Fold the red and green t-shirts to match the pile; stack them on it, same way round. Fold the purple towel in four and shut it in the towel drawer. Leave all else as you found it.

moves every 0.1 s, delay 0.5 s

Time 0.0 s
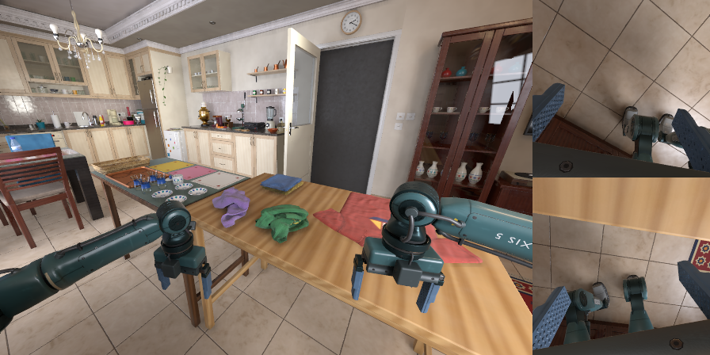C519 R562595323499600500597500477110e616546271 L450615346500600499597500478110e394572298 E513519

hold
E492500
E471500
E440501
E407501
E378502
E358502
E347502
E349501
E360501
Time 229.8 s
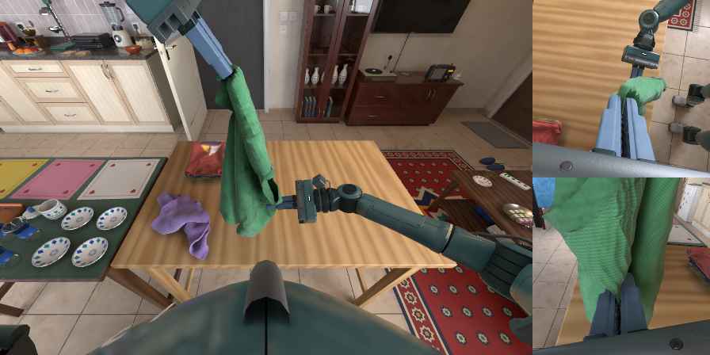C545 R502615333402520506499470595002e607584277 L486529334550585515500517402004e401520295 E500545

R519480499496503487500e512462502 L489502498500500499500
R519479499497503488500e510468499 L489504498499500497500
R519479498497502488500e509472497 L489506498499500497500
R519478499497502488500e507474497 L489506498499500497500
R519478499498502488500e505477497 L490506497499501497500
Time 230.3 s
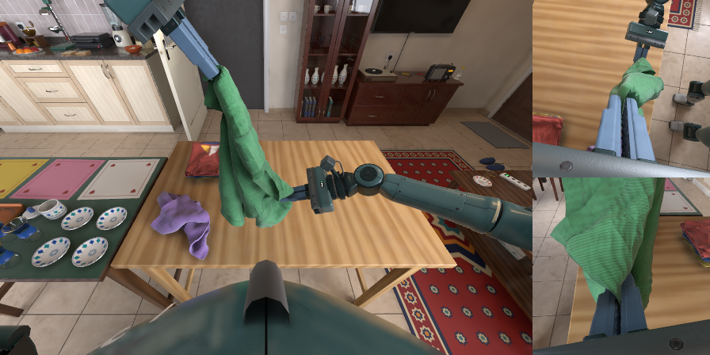C545 R512606333410542510499476597002e616567279 L480529334550585515500517402004e397521293 E500545

R519478498498502489500e504477497 L490506498499501497500
R519478498498502489500e503480497 L490506498499500497500
R519478498497502488500 L490506498498500497500
R517477499497501488500 L491506497498501497500
R515475498498501489500 L493508497498501497500
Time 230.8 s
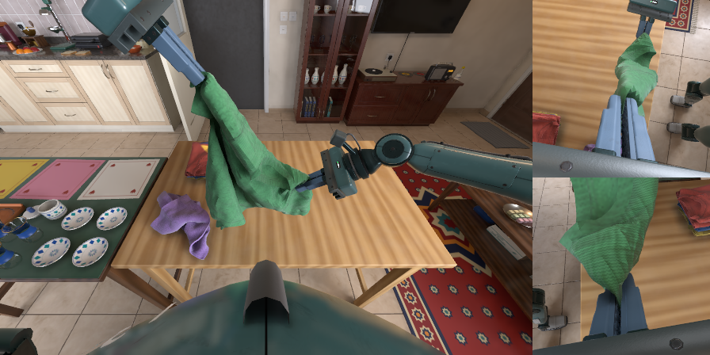C545 R523593333424564511500482598002e622548278 L474532333554583514500516401004e391526289 E500545

R514474498498501490500 L494509497499500497500
R515474497498501490500 L494509497499500498500
R514474497498501489500 L494509497498500498500
R514473497498501489500 L494509497498500497500
R514474498498501489500e495481503 L494509497498501497500
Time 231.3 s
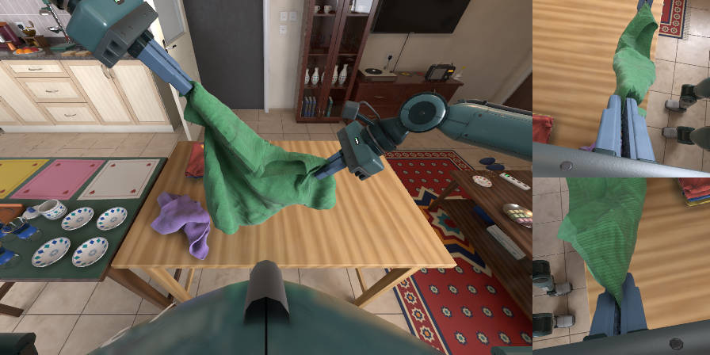C545 R533581332439579510499487599002e623538277 L469535332559580510500513401004e386530285 E500545

R515474498499501489500e495480502 L494508497498501497500
R512473498499501490500e494482503 L496509498
R509473498499501491500e492482504 L498509500
R508473499500501490500 L498510501e496502495
R508473499500501490500 L498510500
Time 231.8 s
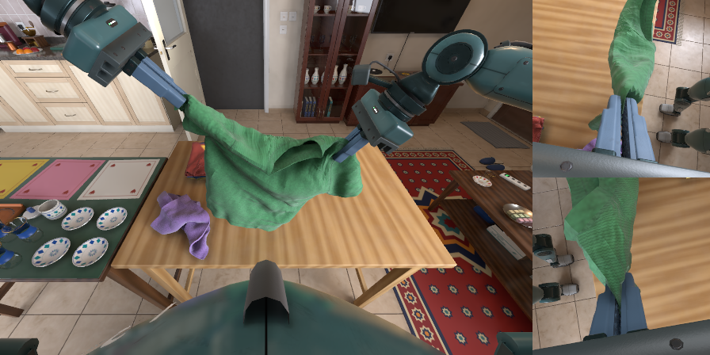C545 R541567331456589509499490600002e621530278 L466540330563577508501510401004e382535281 E500545

R507473499500501490500 L498510499
R507475499500501491500 L498509500
R505483499 L499506500
R502494499500500498500
R501500500 L500500500
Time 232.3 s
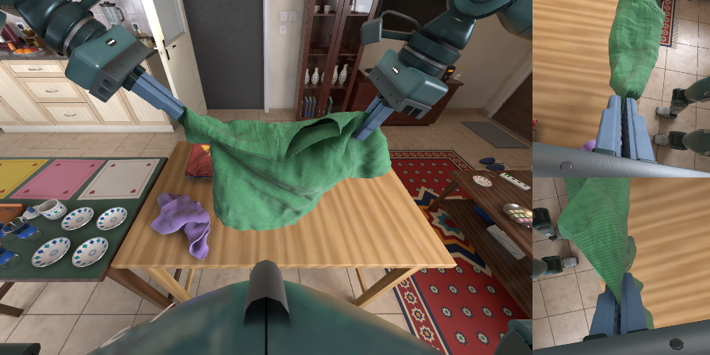C545 R546553330473596508499491600002e617520280 L464545329564576507500509400004e380537278 E500545

hold
hold
hold
hold
hold
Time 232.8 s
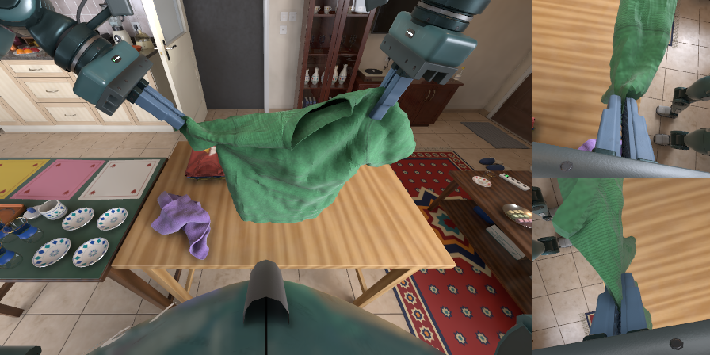C545 R549545329483598509499491600002e614515281 L464549329564576507500509400004e380538278 E500545

hold
hold
hold
hold
hold
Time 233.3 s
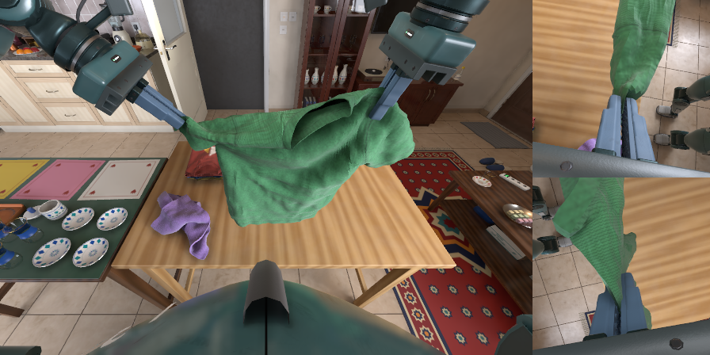C545 R549545329483598509499491600002e614516281 L463549329564576507500509400004e380538278 E500545

hold
hold
hold
hold
hold
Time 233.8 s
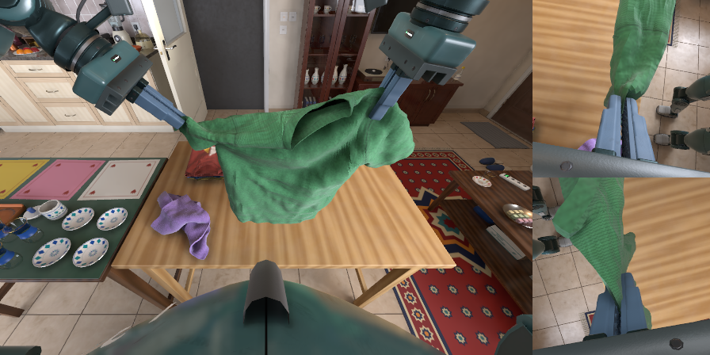C545 R549545329483598509499491600002e614516281 L463549329564576507500509400004e380538278 E500545

B500499500
B500494500
B500487500
B500480500
B500474500
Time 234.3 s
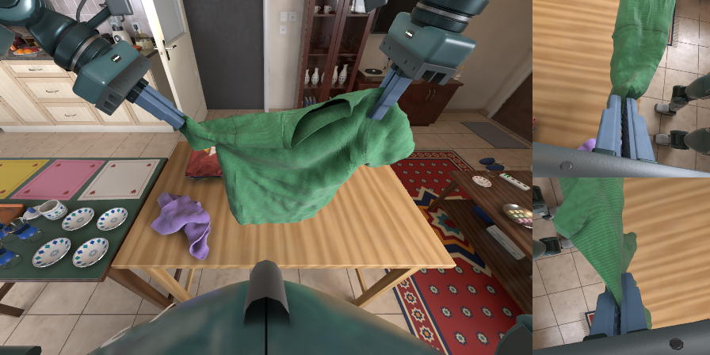C545 R549545329483598509499491600002e614516281 L463549329564576507500509400004e380538278 E500545

B500469501
B501467501
B501466501
B500467500
B500471500
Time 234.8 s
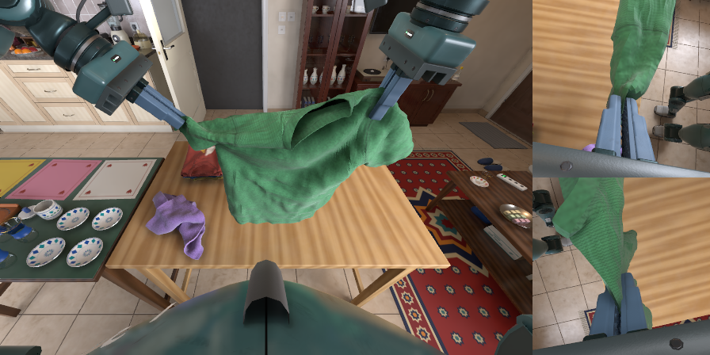C545 R549545329483598509499491600002e613516281 L463549329564576507500509400004e378538278 E500545

B500476500
B500482501
B500490500
hold
hold
